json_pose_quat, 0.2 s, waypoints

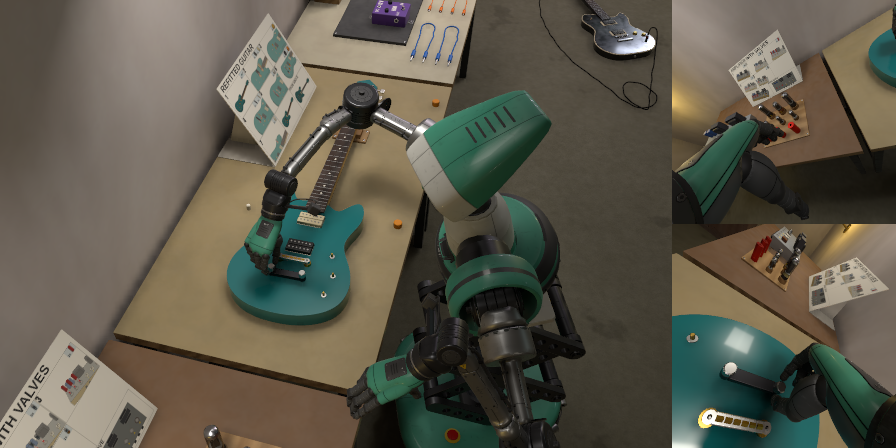R 565 -65 79, 1 -2 -100, 53 85 -2, 13, tips 15 27 125, 15 66 125, 6 43 73, -10 40 65, -21 39 58. L 337 415 258, 0 0 -100, -100 0 0, 96, tips 15 12 123, 21 -106 124, 4 -106 125, -13 -107 122, -28 -104 102. Base. Camera 439 1023 1400, -3 -68 -74, -100 7 -3
{"right": {"position": [0.565, -0.065, 0.079], "rotation": [0.008, 0.274, 0.962, -0.010], "gripper": 0.013, "thumb": [0.015, 0.027, 0.125], "index": [0.015, 0.066, 0.125], "middle": [0.006, 0.043, 0.073], "ring": [-0.010, 0.040, 0.065], "little": [-0.021, 0.039, 0.058]}, "left": {"position": [0.337, 0.415, 0.258], "rotation": [0.001, 0.707, -0.707, 0.000], "gripper": 0.096, "thumb": [0.015, 0.012, 0.123], "index": [0.021, -0.106, 0.124], "middle": [0.004, -0.106, 0.125], "ring": [-0.013, -0.107, 0.122], "little": [-0.028, -0.104, 0.102]}, "base": [0.000, 0.000, 0.000]}

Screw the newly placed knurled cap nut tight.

{"right": {"position": [0.564, -0.064, 0.078], "rotation": [0.000, -0.149, 0.989, -0.010], "gripper": 0.007, "thumb": [0.015, 0.032, 0.125], "index": [0.015, 0.063, 0.125], "middle": [0.006, 0.044, 0.073], "little": [-0.021, 0.039, 0.059]}, "left": {"position": [0.337, 0.416, 0.259]}, "base": [0.000, 0.000, -0.001]}
